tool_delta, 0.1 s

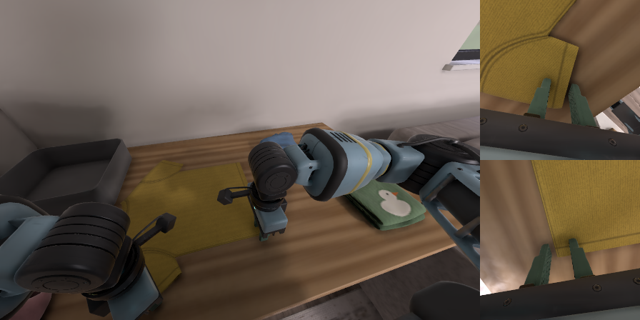R 53 391 211, 0 100 0, -26 0 97, 28. L -173 392 82, 0 100 1, 72 1 -69, 28. Base. Head -16 38. Camera 1166, 0 62 78, 100 0 0

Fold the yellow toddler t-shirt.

R499503500500500500493 L500497502499499500493
